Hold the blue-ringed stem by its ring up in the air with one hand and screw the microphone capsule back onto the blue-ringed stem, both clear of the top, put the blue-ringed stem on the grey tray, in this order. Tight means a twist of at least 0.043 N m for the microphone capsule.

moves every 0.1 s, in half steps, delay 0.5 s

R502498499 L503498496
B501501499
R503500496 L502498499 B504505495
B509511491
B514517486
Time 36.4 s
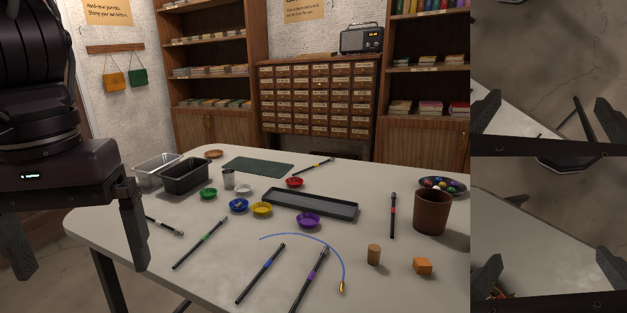C521 R566570287500600500400500500110e585524198 L455550308500600500400500500110e417453251

B518521482
B522526478
B526531474
B530535470
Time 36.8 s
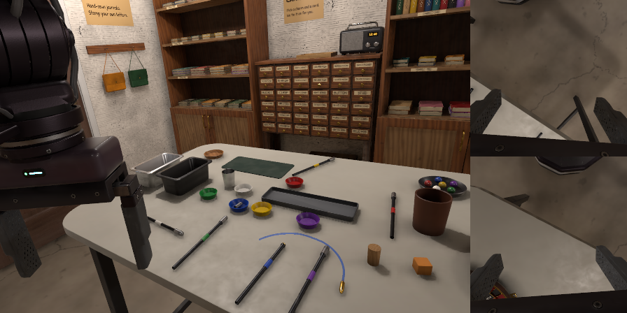C521 R566570288500600500400500501110e584524199 L455550310500600500400500501110e416453253

B533537467
B537541463
B540544461
B542547459
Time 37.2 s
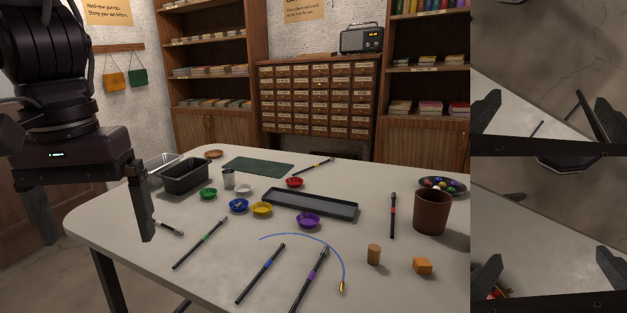C521 R562570295500600500400500507110e576524204 L453550323500600500400500507110e412454267

B543549457
B545551455
B546551455
B547552454
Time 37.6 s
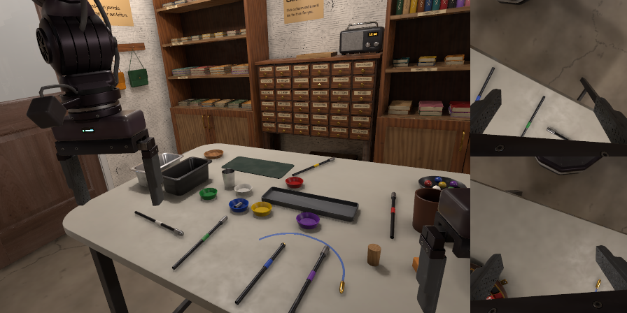C521 R557570306500600500402500518110e561524214 L451550346500600500402500518110e404454293

B547552454
B547552454
B546551454
B544550456
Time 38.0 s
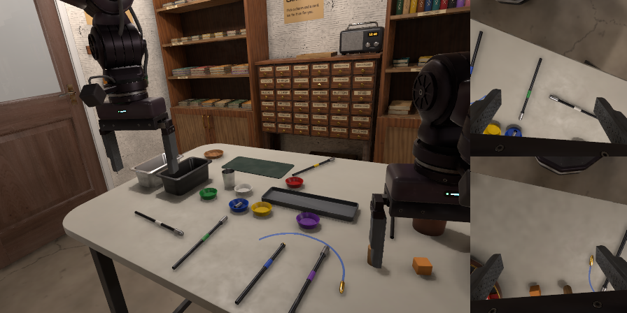C521 R551570321500600500405500531110e544524229 L452550376500600500405500531110e399453329

B542548458
B540545460
B538542462
B535539465
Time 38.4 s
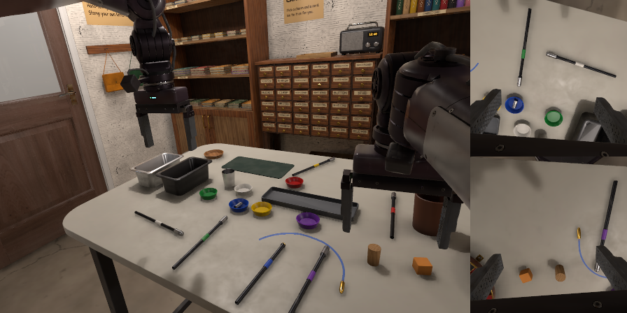C521 R549570339500600500410500545110e528524248 L458551407500600500410500545110e399453368

B531536469
B527532473
B524528476
L499496494 B520523480
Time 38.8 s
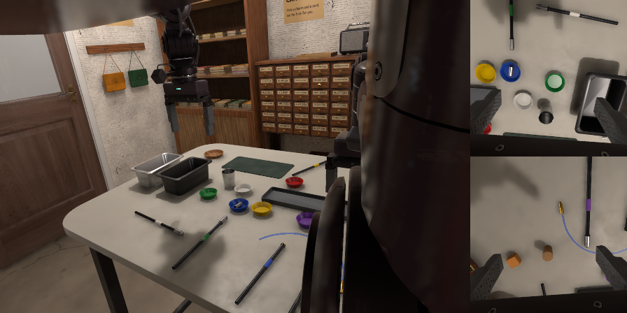C521 R548570354500600500417500556110e515524267 L467551433500600500417500556110e403453403

B515518484
B510513489
B506508493
hold
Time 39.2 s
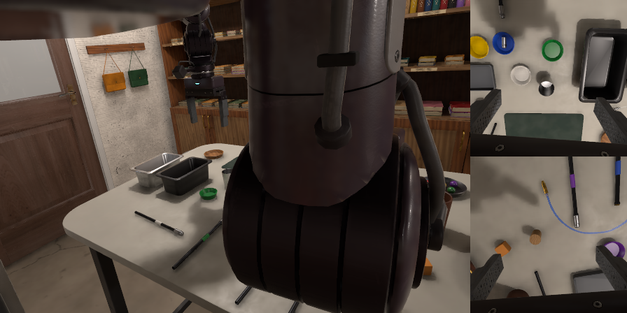C521 R549570365500600500423500563110e507524283 L476551452500600500423500563110e410453429

hold
hold
hold
hold
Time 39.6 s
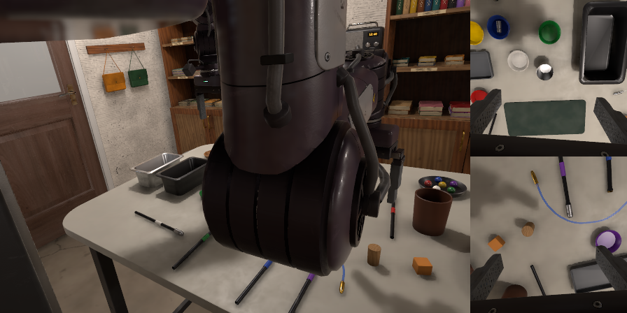C521 R549570370500600500426500567110e504524291 L480551460500600500426500567110e414453442

hold
hold
hold
hold
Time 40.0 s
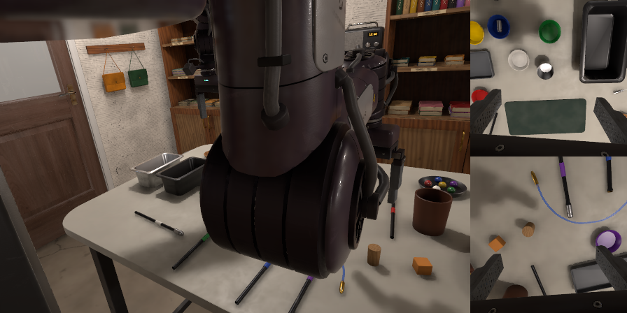C521 R549570370500600500426500567110e504524292 L481550460500600500426500567110e414453443

R482502492500498500496 L502506478500500500496
R459504489500498500488 L505516460500498500488
R438508484500496500500 L508524441
R420512481500496500481 L510530423500498500483
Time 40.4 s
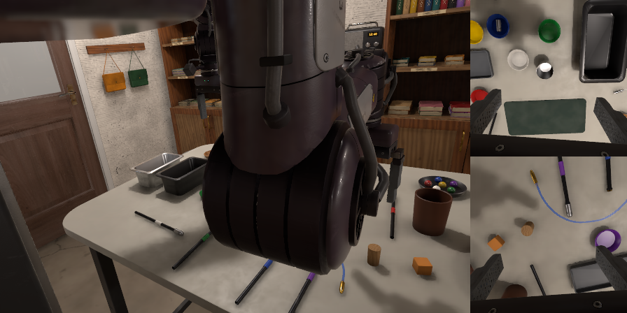C521 R549570370500600500426500567110e504524292 L481551460500600500426500567110e414453443

R415512479500496500500 L513532417
R415512479501494502490 L513534417502498499492
R416514481501494502500 L512536420
R418514482500496500493 L511540422500498500493e533522497
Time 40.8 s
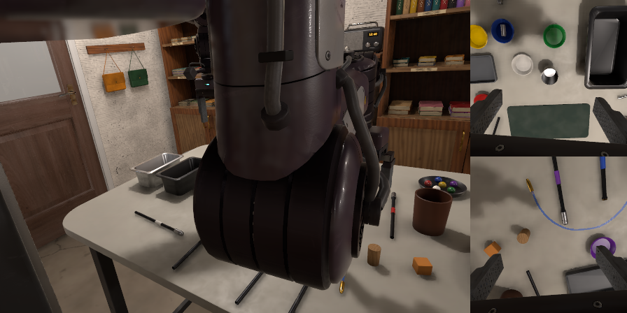C521 R543571369500600500425500566110e503523289 L481553455500600500425500566100e414455443

R424516483500496500500 L510550428500496500500
R434520484501494502496 L510556437500496500496
R446520487 L507550448
R459516489500498500500 L505540460
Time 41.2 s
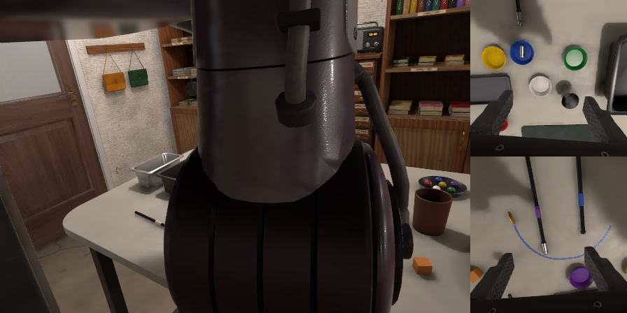C521 R524574365500600500422500563083e501522278 L484561437500600500424500565083e417460443

R472510491500498500500 L503528473
R481506495 L501518481
R489502497 L500508488
R496498497500498500497
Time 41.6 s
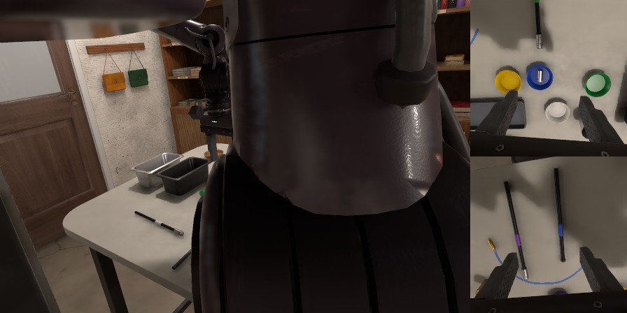C521 R508578362500600500420500560072e505520272 L486573422500600500423500563072e424466442

hold
hold
hold
hold
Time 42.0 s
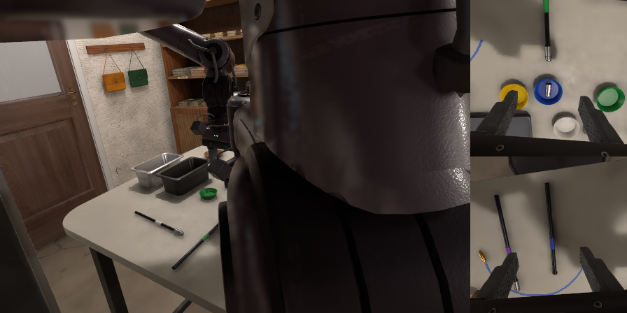C521 R503580361500600500419500559072e507520270 L487578417500600500423500563072e427471440

hold
L499500498
hold
hold
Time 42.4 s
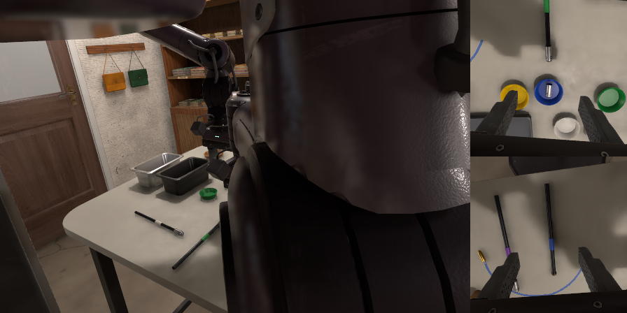C521 R502580361500600500419500558069e507520270 L487579417500600500423500563072e427471440

hold
R503504501507502496495 L501504502495498503491
R504508507515502489483 L503510505489498509477
R507514512522500485500 L508514509481498515500
R511518515525500484471 L511518512476498518467
R510520517527500483500 L512520514474498519500
R509522516529500482481 L510522513475498521482
R507528512528500480500 L507528512475498521500e585522464
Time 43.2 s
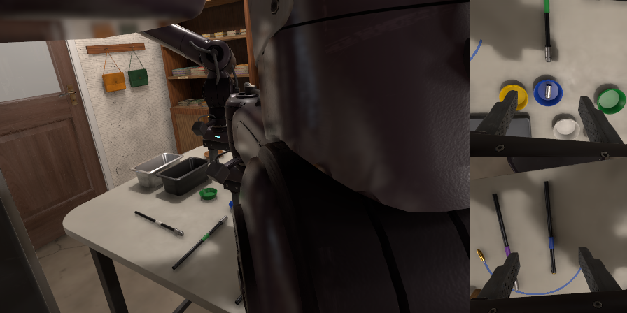C521 R503581361503600503419500559069e508520270 L487579418498600497422500563072e428472440

R505536509526500481497 L503534510474496519496e598526449
R504544503520500486500 L503542505483498514500e588532436
R499548498512500493500 L500546500491498508500
R495540496505500497500e491508512 L497538499
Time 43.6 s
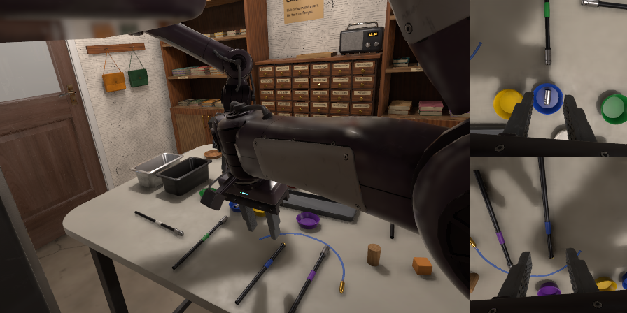C521 R505585365516596522419500559033e529516271 L489584421484596479421500562028e438475437

R495526496e492504507 L497526499
R496512497 L497512499
R496504497
hold
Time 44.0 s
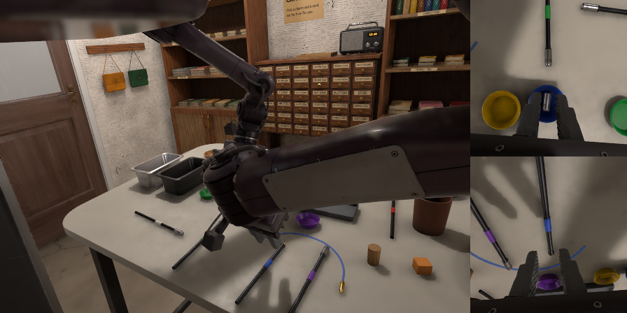C521 R507594368528588538420500560024e543513284 L491593423472589463420500560017e456481427

L497498499
hold
hold
hold
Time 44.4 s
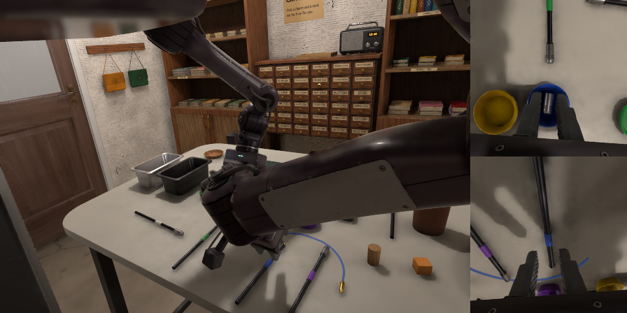C521 R506599367528587539420499560024e541514285 L491598423472588462420500560017e463487418

hold
L495496496
R498498501 L493496495
hold
L497496495
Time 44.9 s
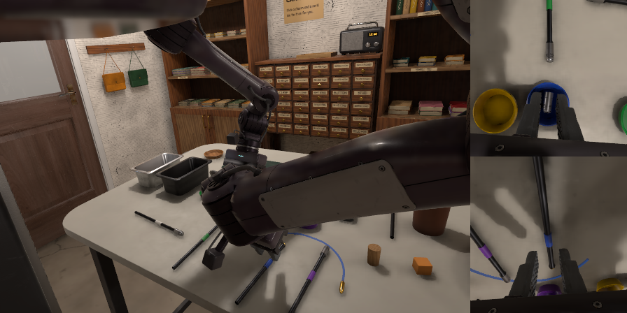C521 R506599367528588539420499560024e541514285 L491598423472588462420500560017e464487418

hold
hold
R497508499501498497500 L495508498
R497518499 L497518499
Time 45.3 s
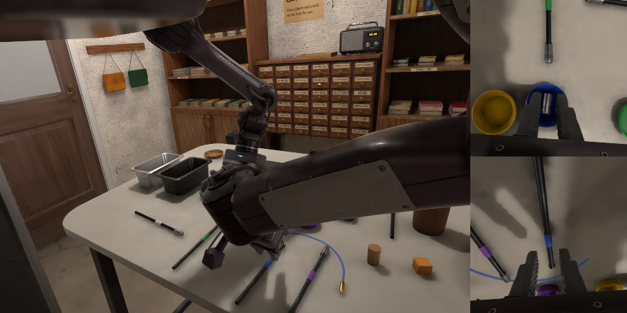C521 R506599367528588539420499560024e541514285 L490598423472588462420500560017e463486419

R497520499 L499520498
R499520498 L501516497
R499516498 L501512497
R498510497 L496508497
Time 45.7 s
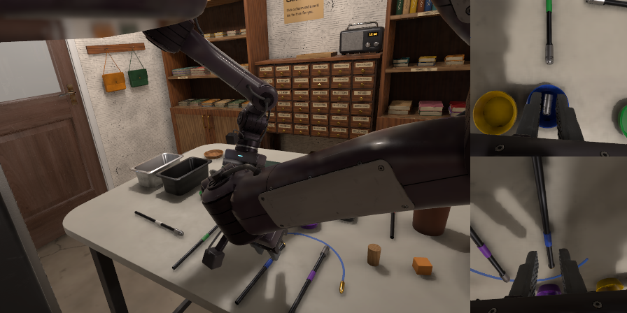C521 R506599367529588539420500559024e541514285 L490598423472588462420500560017e462486419

R497504499 L495504498
hold
hold
R497502499500500500476 L496498497500502500483
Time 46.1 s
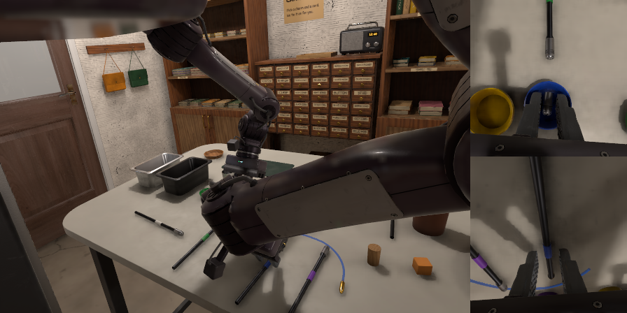C521 R506604368529587539419500559024e539515286 L491603423472588462420500560017e467491411

hold
hold
hold
hold
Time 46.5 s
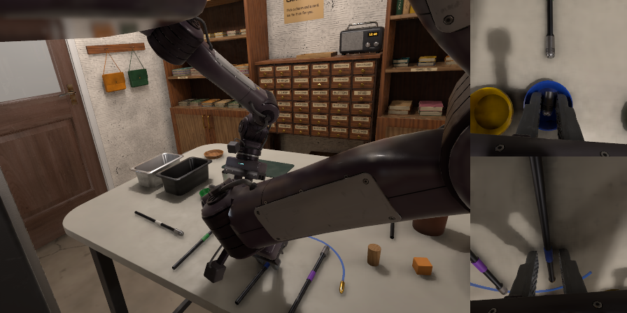C521 R506605367529587539419500559024e539515286 L491604423472588462420500560017e468492408

hold
hold
hold
hold
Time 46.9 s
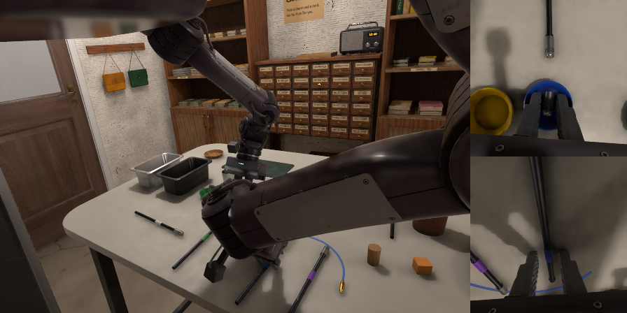C521 R506605367529587540419500559023e539515286 L491604423472588463420500560012e468492408

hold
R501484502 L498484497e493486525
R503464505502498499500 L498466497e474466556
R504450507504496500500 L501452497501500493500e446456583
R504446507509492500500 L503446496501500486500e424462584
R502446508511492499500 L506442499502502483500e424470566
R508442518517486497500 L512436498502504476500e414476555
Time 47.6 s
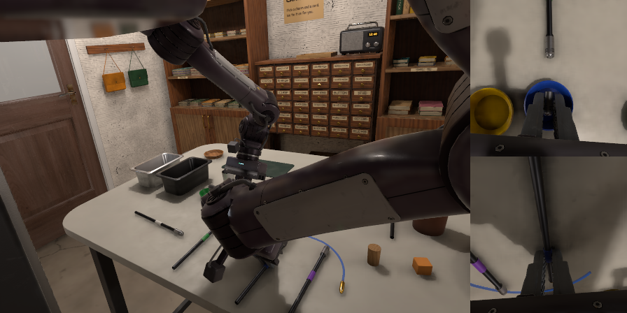C521 R506605367529587540419500559008e539515286 L491604423472588462420500560010e468492408

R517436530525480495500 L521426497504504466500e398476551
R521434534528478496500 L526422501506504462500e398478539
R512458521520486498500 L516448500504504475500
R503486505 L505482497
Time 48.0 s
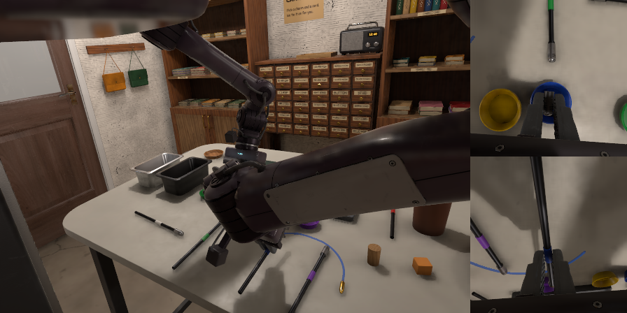C521 R507595369527586543417498556009e544512285 L492595423476590464420504560011e456484425

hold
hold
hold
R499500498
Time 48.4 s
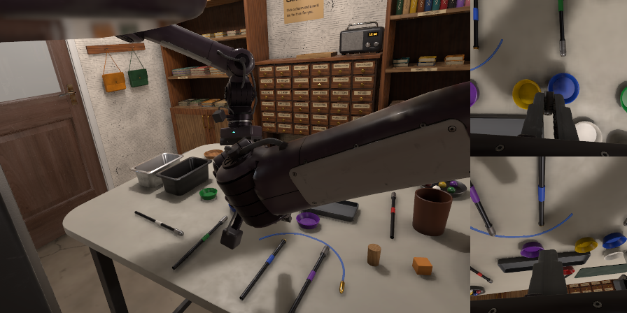C521 R511581375523577560410492544000e552506283 L496579424497595468425519563010e434478437

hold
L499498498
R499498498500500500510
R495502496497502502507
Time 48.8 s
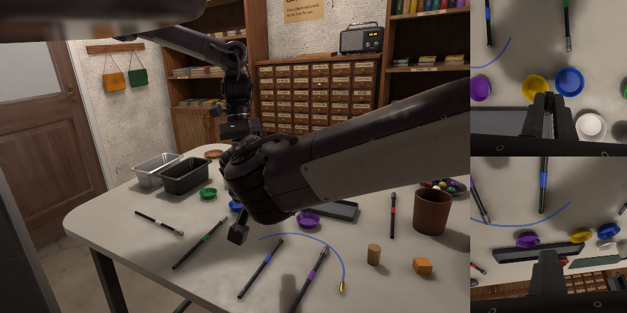C521 R511580376521575563409491542000e553506282 L497577424500595468426522564010e431477437

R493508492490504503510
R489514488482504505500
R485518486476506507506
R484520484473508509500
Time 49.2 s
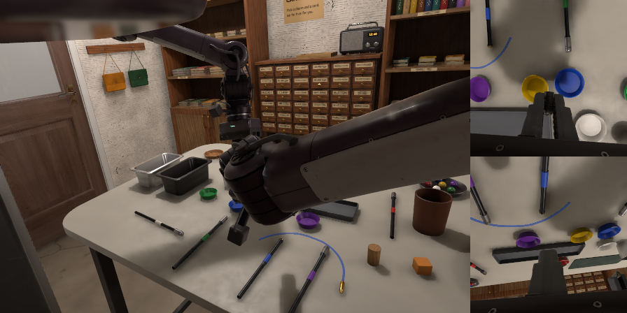C521 R511580376522574563410491542000e553506282 L497577423500595468426522564010e431477437

R483522482473510509506
R486526483472510507500
R488536486472510507500
R492544491479508507500
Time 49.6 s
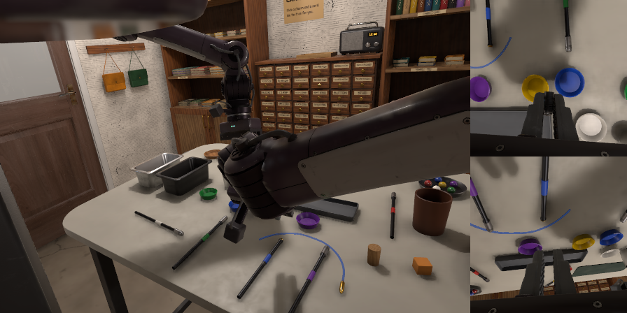C521 R510582375521580557411492544010e552506282 L497577424500595468426522564010e432477437

R496548493489504504500
R498540497494500501500
R499528498498500501500
R499516498
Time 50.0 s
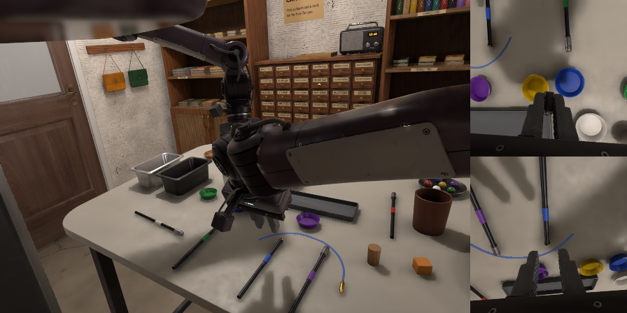C521 R507587372519591537415497552022e545511281 L497577424500595468426522564010e432477437

hold
hold
R500506500
R500516500
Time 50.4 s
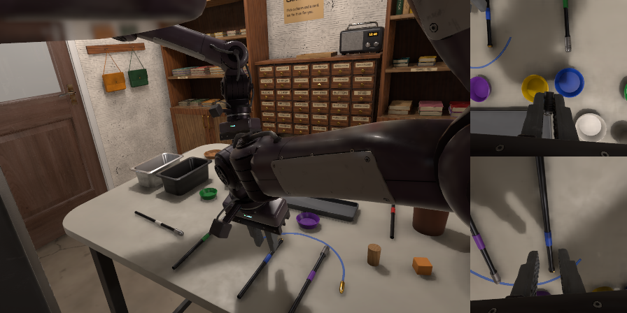C521 R506597370517595526417500555022e536516280 L497577424500595468426522564010e432477437

R498520501
R499520498e501502513
R499516498e501500511
R499510498
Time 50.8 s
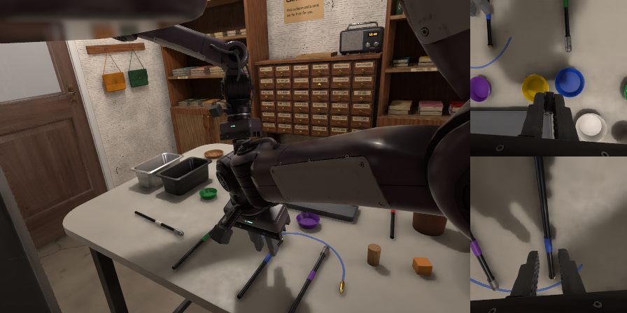C521 R506599370517595526417500555022e536516281 L497577424500595468426522564010e432477437

R498504497
hold
R499500498500500500478
hold
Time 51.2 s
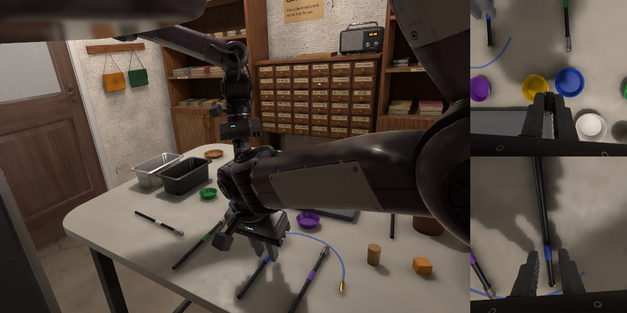C521 R506604371517595526417500555022e535517282 L497577424500595468426522564010e432477437

hold
hold
hold
hold
hold
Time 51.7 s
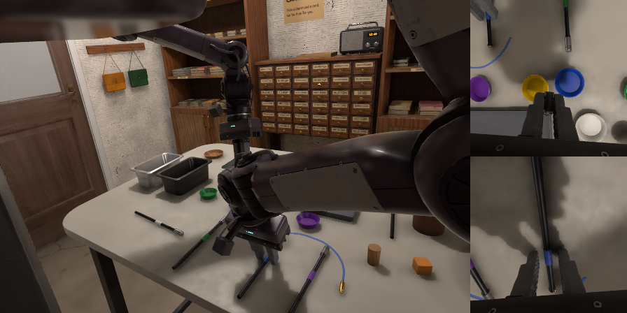C521 R506605371517595526417500555022e535517283 L497577423500595468426522564010e432477437

hold
hold
hold
R501500497
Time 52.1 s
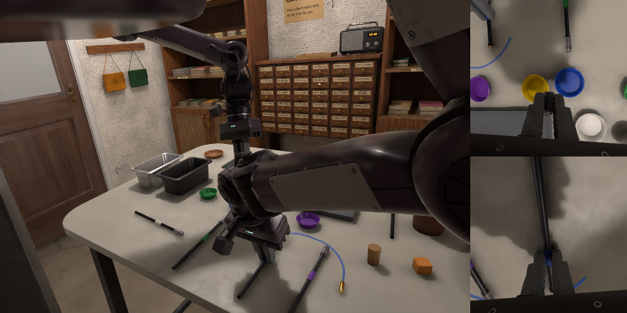C521 R506605371517595526417500555008e535517283 L497577424500595468426522564010e432477437

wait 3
R502482499 L505492497
R504460503502498499500 L512482498501500497500
R505436509509494500500 L520472498503502489500
R510416513518486499500 L527462499505502481500
R520402532531476498500 L535440501509504467500
R532396553544468496500 L539420503513506454500
R542400566547466494500 L541406507517506449500
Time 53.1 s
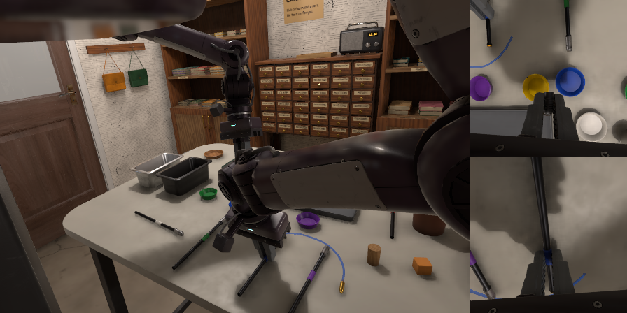C521 R506602371517595526417500555008e535516282 L498576424501595468426522564010e432477437

R547408575549466493500e554454490 L540400510517506449500
R550416577551468492500e545458495 L542400509520506450500
R550426577551470489500 L546406508523504451500
R546446570554472486500 L551416505524504450500e451486491
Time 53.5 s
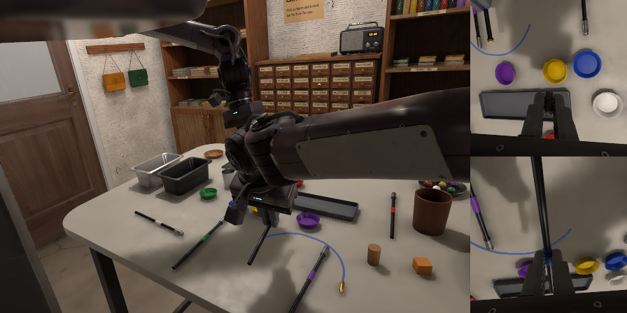C521 R510583377513588545410492542008e544511277 L505565424519594473434533568010e425474439

R543466563556474485500 L552426503525502451500
R542476559556476485500 L554430502528500452500
R541478560555480483500 L552440498529500454500
R536480551548484484500 L543470494527498457500
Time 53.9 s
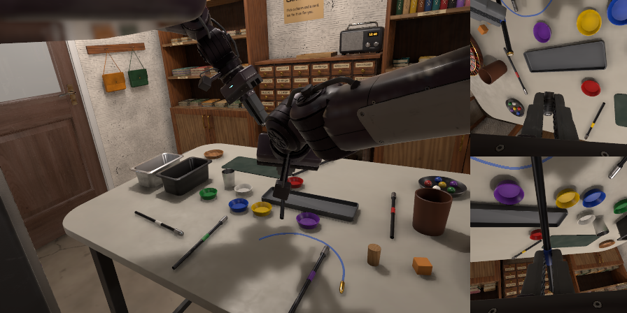C521 R521563394502565576402487514008e556500274 L514544426553583485452544576010e406469439

R528484542539488487500 L531502490523498464500
R517488527527492491500 L519524485518498474500
R510492513516496496500 L511536482512498484500
L506532483507498492500
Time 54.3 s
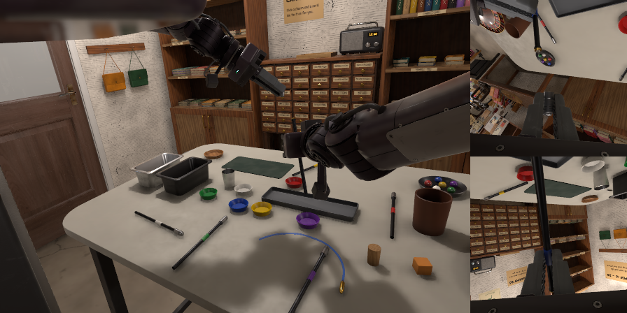C521 R531556408491528595400499491008e558500277 L526527427580560499470542586010e397468437

R500498500502500499500 L504520486
hold
L499502498
hold
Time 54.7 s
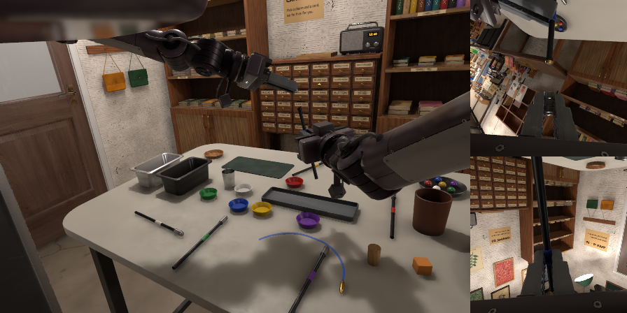C521 R536553417484504599402511484008e555505285 L533529425591540507478534591010e397475435

hold
hold
hold
L501498497
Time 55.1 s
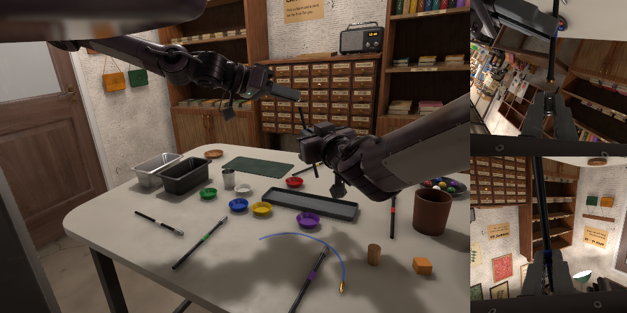C521 R537553417484502599402512483008e554505287 L533532423592537509478533592010e399480433

L503500496
hold
hold
L499498498
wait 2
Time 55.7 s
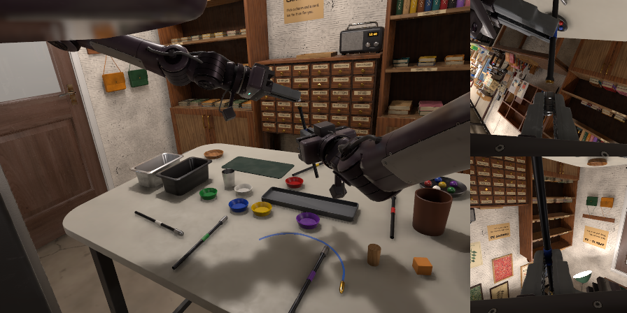C521 R536553417484502599402512483008e554505287 L534532423592537509478533592010e399480433

L495502496501500497500
L495506496
L497506495
L500504496
L500504496e509500504
L500504496
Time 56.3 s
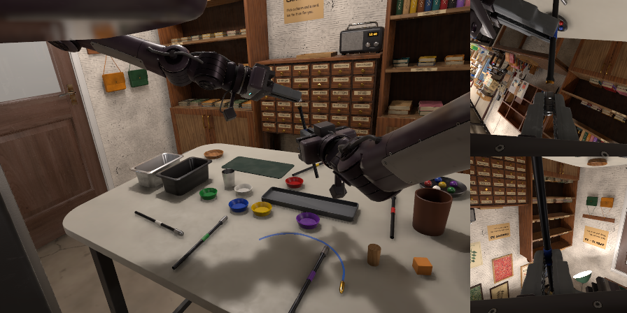C521 R537553417484503599402512483008e554505287 L534532423592537509478533592010e400480433

L500504496
L500504496
hold
L499500498502508499500
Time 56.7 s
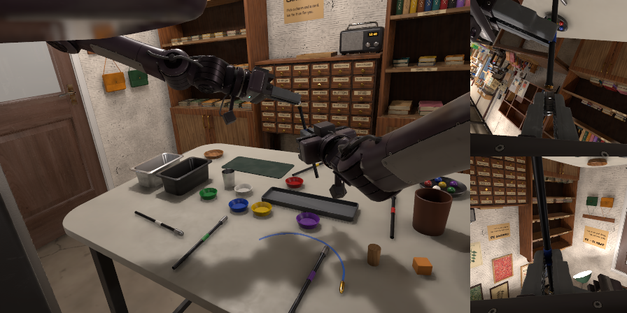C521 R536553417484503599402512483008e554505287 L534534423593536509478533592010e400481433

L499500498505522493500
L499500498506530490500
L499500498506532490500
L498500497507534492500
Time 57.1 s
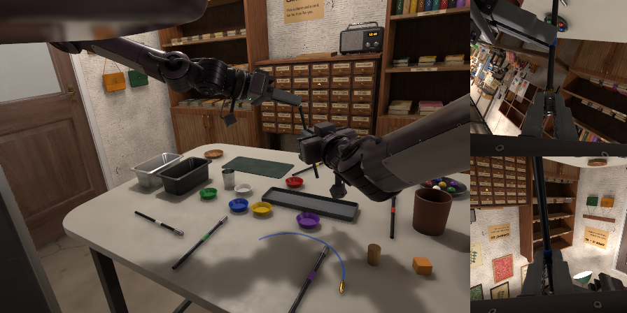C521 R537553417484503599402512484008e554505286 L534535422593536509478533592010e400481433

L500500496508534491500
L500500496505524493500
hold
hold
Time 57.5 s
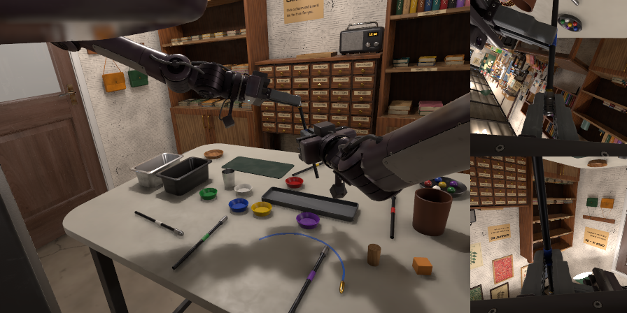C521 R537553417484503599402512484008e554505286 L534535423595530493497531595010e400480434

R498496497 L498500497500500500500
hold
hold
L498496501
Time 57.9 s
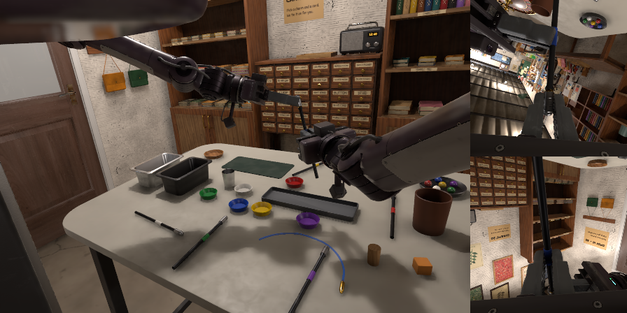C521 R537553417484503599402512484008e554505286 L534535422593525474519527594010e402479435

L498492501
L498492501
hold
hold
